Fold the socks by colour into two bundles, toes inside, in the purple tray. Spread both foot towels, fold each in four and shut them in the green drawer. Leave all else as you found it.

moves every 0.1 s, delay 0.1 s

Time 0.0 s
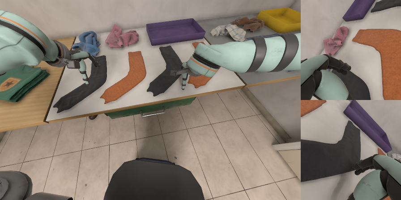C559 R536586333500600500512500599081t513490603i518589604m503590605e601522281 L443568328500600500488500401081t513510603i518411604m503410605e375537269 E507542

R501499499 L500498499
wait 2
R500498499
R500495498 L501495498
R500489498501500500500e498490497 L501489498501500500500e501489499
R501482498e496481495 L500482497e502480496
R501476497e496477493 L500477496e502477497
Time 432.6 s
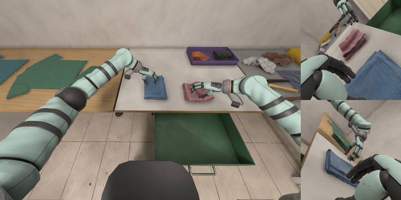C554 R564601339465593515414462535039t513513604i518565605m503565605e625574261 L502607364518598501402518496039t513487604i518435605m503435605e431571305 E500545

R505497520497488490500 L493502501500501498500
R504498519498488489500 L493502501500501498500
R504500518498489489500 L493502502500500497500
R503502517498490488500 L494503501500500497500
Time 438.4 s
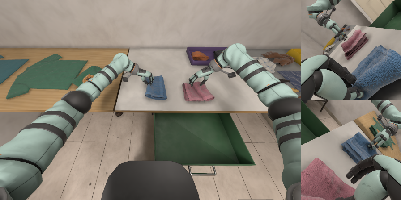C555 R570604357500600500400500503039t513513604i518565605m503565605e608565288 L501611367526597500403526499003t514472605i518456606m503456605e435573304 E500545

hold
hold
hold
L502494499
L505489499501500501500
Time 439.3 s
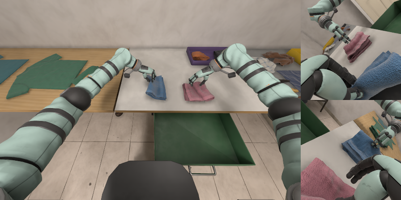C555 R570604357500600500400500503039t513513604i518565605m503565605e608565288 L505604367523597500403523499003t514472605i518456606m503457605e436568306 E500545

L509483498i497529482m502514492
L509483498500500501500
L508483497500500502500
L508482496
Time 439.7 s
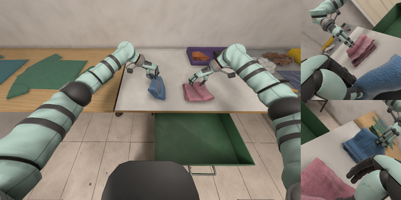C554 R570604357500600500400500503039t513513604i518565605m503565605e608565288 L509598367521598500402521499003t514472605i518456606m503457605e439564308 E500545

L509482495500500501500
L509482494500500501500
L509483493500500501500
L509484492500500501500
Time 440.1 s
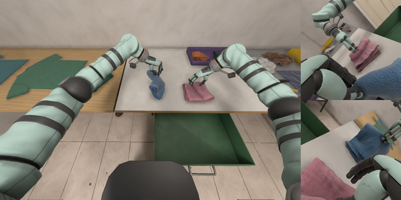C554 R570604357500600500400500503039t513513604i518565605m503565605e608565288 L513591365519598500402519499003t514472605i518456606m503457605e440560309 E500545

L509488491
L509491491
L510493488
L511495485
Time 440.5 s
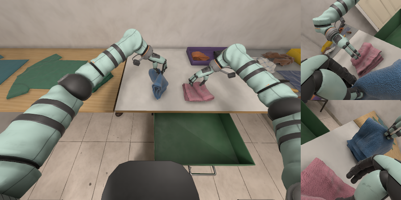C554 R570604357500600500400500503039t513513604i518565605m503565605e608565288 L518586362518598500402518499003t514472605i518457606m503457605e441559309 E500545

L510496482
L510496479500500500500
L511497475
L512497472
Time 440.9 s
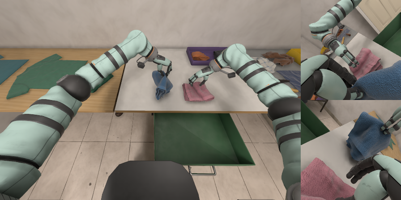C554 R570604357500600500400500503039t513513604i518565605m503565605e608565288 L523585354518598500402518499003t514472605i518457606m503457605e438560309 E500545

L512497471500501500500e496500500
L511497471
L511497471
L511498471
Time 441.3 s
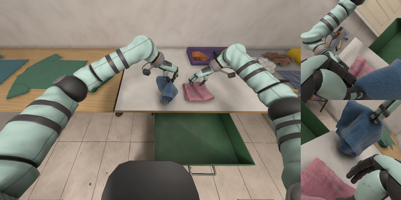C554 R570604357500600500400500503039t513513604i518565605m503565605e608565288 L529585341517598500402517499003t514472605i518457606m503457605e436560308 E500545

L511498472500501500500
L510498473
L510498475
L510499476
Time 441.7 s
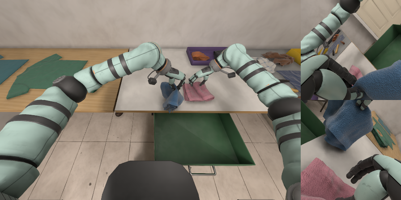C554 R570604357500600500400500503039t513513604i518565605m503565605e608565288 L534585330517599500401517500003t514472605i518457606m503457605e436560309 E500545

L509500477499501500500
L509500477
L510501476
L510502476
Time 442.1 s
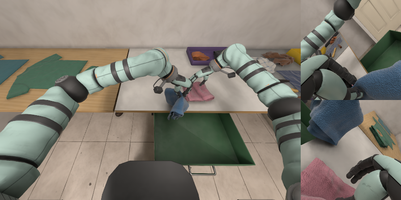C554 R570604357500600500400500503039t513513604i518565605m503565605e608565288 L538585320517599499401517501003t514472605i518457606m503457605e438561309 E500545

L509502477
L509502477500501500500
L509502477
L508503478
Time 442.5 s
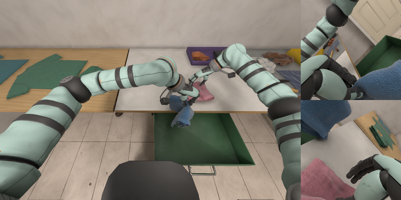C554 R570604357500600500400500503039t513513604i518565605m503565605e608565288 L543587310517599499401517502003t514472605i518457606m503457605e441561309 E500545

L508503479
L507502479
L507502481
L507502482
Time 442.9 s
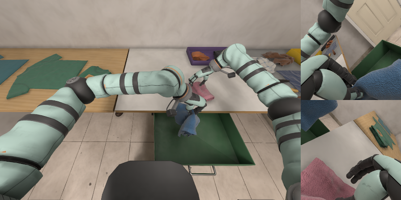C554 R570604357500600500400500503039t513513604i518565605m503565605e608565288 L547589301517599499401517502003t514472605i518457606m503457605e445562308 E500545

L506501484
L504501486500501500500
L502500491
hold
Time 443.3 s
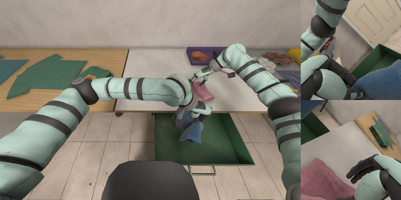C554 R570604357500600500400500503039t513513604i518565605m503565605e608565289 L549590295517599499401517502003t514472605i518457606m503457605e448563308 E500545

hold
hold
hold
hold
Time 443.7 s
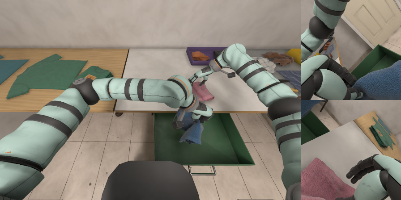C554 R570604357500600500400500503039t513513604i518565605m503565605e608565288 L550590294517599499402517502003t514472605i518457606m503457605e448563308 E500545

L499499500
hold
hold
hold
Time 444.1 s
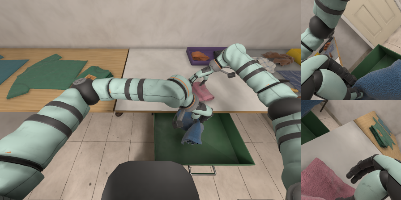C554 R570604357500600500400500503039t513513604i518565605m503565605e608565288 L550591295517599499402517502003t514472605i518457606m503457605e448563308 E500545

hold
hold
hold
hold
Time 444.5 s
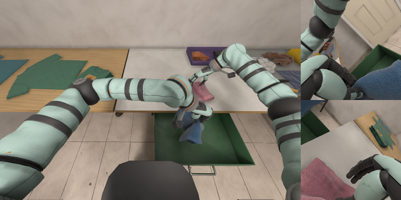C554 R570604357500600500400500503039t513513604i518565605m503565605e608565288 L550591295517599499402517502003t514472605i518457606m503457605e448563308 E500545

hold
hold
hold
hold
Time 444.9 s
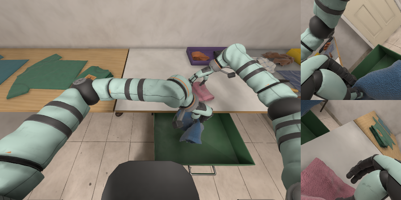C554 R570604357500600500400500503039t513513604i518565605m503565605e608565288 L550590295517599499402517502003t514472605i518457606m503457605e448563308 E500545

hold
hold
hold
hold
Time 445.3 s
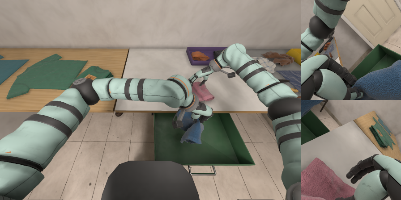C554 R570604357500600500400500503039t513513604i518565605m503565605e608565288 L550590295517599499402517502003t514472605i518457606m503457605e448563308 E500545

hold
hold
hold
hold
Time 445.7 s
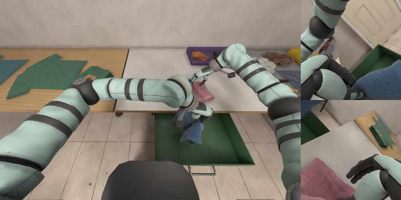C554 R570604357500600500400500503039t513513604i518565605m503565605e608565288 L550590295517599499402517502003t514472605i518457606m503457605e448563308 E500545

hold
hold
hold
hold
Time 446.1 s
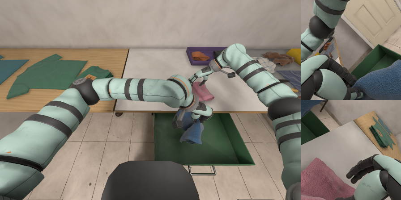C554 R570604357500600500400500503039t513513604i518565605m503565605e608565288 L550590295517599499402517502003t514472605i518457606m503457605e448563308 E500545

hold
hold
hold
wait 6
L494501498
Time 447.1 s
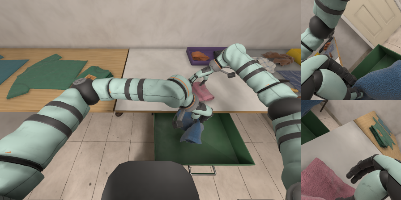C554 R570604357500600500400500503039t513513604i518565605m503565605e608565288 L550590295517599499402517502003t514472605i518457606m503457605e448563308 E500545

L488504498
L484505499
L483506498500500501500
L482507498
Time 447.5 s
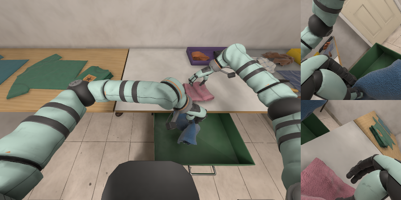C554 R570604357500600500400500503039t513513604i518565605m503565605e608565288 L544593294517599499401517502003t514472605i518457606m503457605e442565308 E500545

L481508498500500501500
L481508498500500502500
L482508498
L484509498
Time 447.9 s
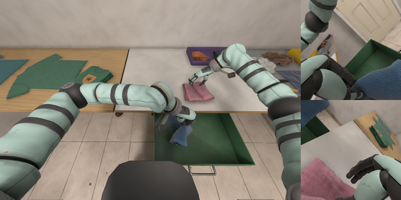C554 R570604357500600500400500503039t513513604i518565605m503565605e608565288 L536598294515599499401515502003t514472605i518457606m503457605e434567307 E500545

L485509498500500501500
L487510499500500502500
L488511499500500502500
L488512498500500502500
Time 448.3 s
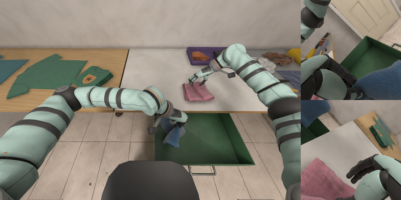C554 R570604357500600500400500503039t513513604i518565605m503565605e608565288 L530603294513599499401513502003t514472605i518457606m503457605e429570305 E500545

L489513498500500502500
L489513499500500502500t505456473
L490513499501500502500
L492514498501500502500e494511494
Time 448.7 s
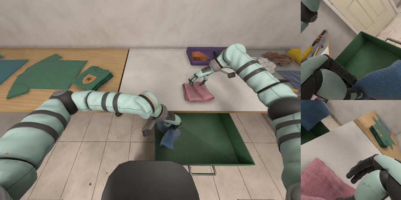C554 R570604357500600500400500503039t513513604i518565605m503565605e608565288 L526609294510599500401510502003t514473605i518457606m503457605e425573303 E500545

L493514498500500502500
L495513499500500502500
L497513499500500503500
L499512499500500503500
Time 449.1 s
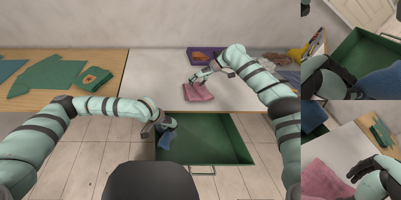C554 R570604357500600500400500503039t513513604i518565605m503565605e608565289 L524616294507600500400507502003t514473605i518457606m503457605e425577301 E500545

L501512499500500503500
L504512499500500503500
L507511499501500503500
L508511499501500504500
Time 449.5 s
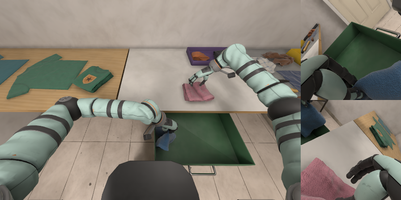C554 R570604357500600500400500503039t513513604i518565605m503565605e608565289 L525622294503600500400503502003t514473605i518457606m503457605e428579301 E500545

L508511499500500504500
L509510498500500503500
L510510498500500503500
L510509499500500504500
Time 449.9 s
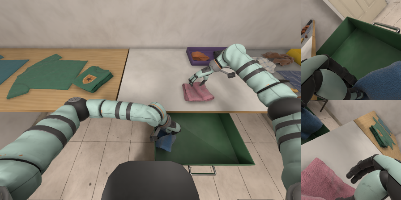C554 R570604357500600500400500503039t513513604i518565605m503565605e608565289 L530628294497600499400497502003t514473605i518457606m503457605e435580301 E500545

L510509500501500504500
L511509499501500503500
L512508499500500503500
L512508499500500504500
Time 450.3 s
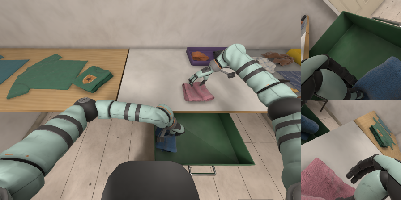C554 R570604357500600500400500503039t513513604i518565605m503565605e608565289 L535632294491600500400491502003t514473605i518457606m503458605e443581301 E500545

L512507499501500504500
L510506499501500503500
L508505499500500502500
L504502499
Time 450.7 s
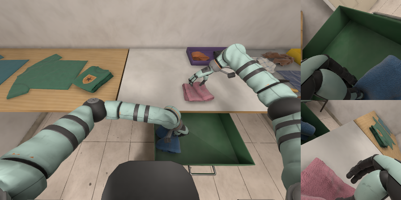C554 R570604357500600500400500503039t513513604i518565605m503565605e608565289 L539636294486599500401486503003t514473605i518457606m503458605e450581301 E500545

hold
hold
hold
hold
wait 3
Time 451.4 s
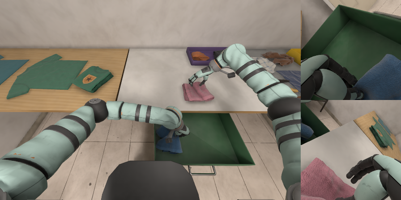C554 R570604357500600500400500503039t513513604i518565605m503565605e608565289 L540636294486599500401486502003t514473605i518457606m503458605e450581301 E500545

L504500499500500501500
L508501499500500503500
L510502499501500503500
L512502499501500503500
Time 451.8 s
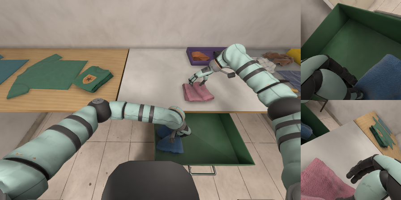C554 R570604357500600500400500503039t513513604i518565605m503565605e608565289 L543637294483599500401483502003t514473605i518457606m503458605e455581300 E500545

L512502499500500503500
L511503499500500503500
L511504499500500504500
L511505499500500504500
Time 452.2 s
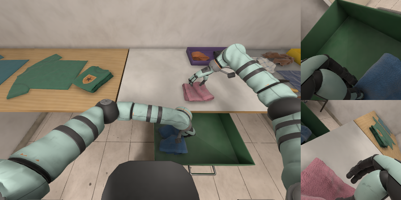C554 R569604357500600500400500503039t513513604i518565605m503565605e608565289 L548639294478598500403478502003t514473605i518457605m503458605e463580298 E500545

L511506499501500504500e520495495
L511506499501500504500e521490497
L510506499500500503500e520490496
L508505499500500503500e516494495
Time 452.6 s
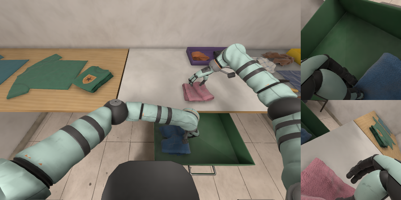C554 R569604357500600500400500503039t513513604i518565605m503565605e608565289 L553643294472596500404472502003t514473605i518458605m503458604e472577297 E500545

L504502499e510497497
hold
hold
hold
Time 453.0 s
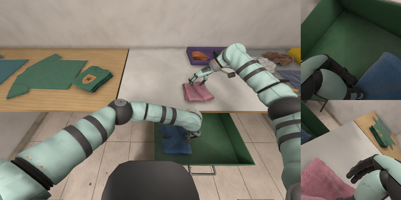C555 R569604357500600500400500503039t513513604i518565605m503565605e608565289 L554644294471596500404471502003t514474605i518458605m503458604e474576296 E500545

hold
L499498500
R498498500 L497498501 B499499500
R495498502 L495498503 B497497500
R493498504 L494498504 B494495500
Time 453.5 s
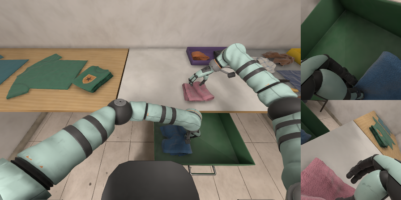C555 R569604358500600500400500503039t513513604i518565605m503565605e608565289 L554643294471596500404471502003t514474605i518458605m503458604e474576296 E500545

R492498505 L493498505 B493493500
R491498506 L491498506 B492491500
R490498508 L489499509 B490490500
R489498509 L489499509 B490490500
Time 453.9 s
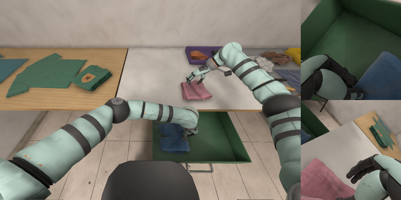C555 R566604361500600500400500503039t513513604i518565605m503565605e604565292 L551643297471596500404471502003t514474605i518458605m503458604e470576297 E500545

R490497508 L490498508 B491491500
R491499507 L491498507 B492492500
R492499506 L492499506 B493493500
R494498503 L494499504 B495495500
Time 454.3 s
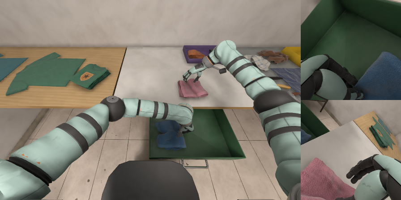C554 R562604365500600500400500503039t513513604i518565605m503565605e598564296 L547643302471596500404471502003t514474605i518458605m503458604e467576299 E500545

R496498501 L496498502 B497497500
L498498500
R497498499 L498499499 B500499500
R496498498 L496499499 B500498500
